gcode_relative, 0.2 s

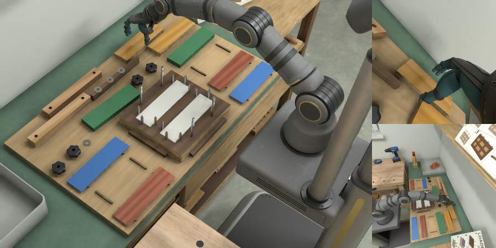R 699 -10 76, 0 1 -100, 100 1 0, 63, tips 13 1 104, 18 77 105, 3 77 105. Base. Camera -186 1043 1326, 34 -53 -78, -80 -59 6

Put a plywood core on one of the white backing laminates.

G91 G1 X4.7 Y-2.9 Z-4.1 A0.0 B0.0 C0.0 S62.7
